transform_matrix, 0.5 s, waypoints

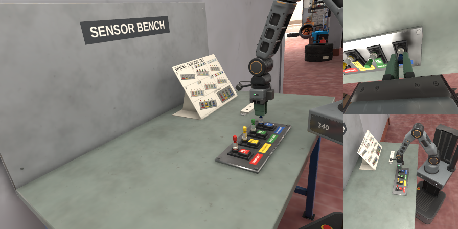R 193 -310 79, 0 0 -100, -87 -50 0, 14. Base. Camera 794 404 435, -28 -90 -34, -93 34 -13
matrix: 0.498 -0.867 0.002 0.193 -0.867 -0.498 0.005 -0.310 -0.003 -0.004 -1.000 0.079; gripper: 0.014
base: 0.000 0.000 0.000

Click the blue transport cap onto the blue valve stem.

matrix: 0.498 -0.867 0.002 0.193 -0.867 -0.498 0.005 -0.310 -0.003 -0.004 -1.000 0.087; gripper: 0.060
